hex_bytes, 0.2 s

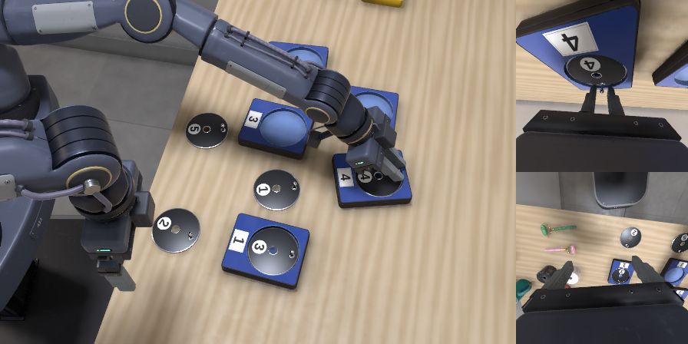R -184 649 279, 0 100 0, 1 0 100, 110. L 240 846 504, 65 74 -18, 27 0 96, 20. Camera 887, -2 86 51, 100 2 0

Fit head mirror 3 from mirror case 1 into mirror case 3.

800800800800800800000800800800800800800D15
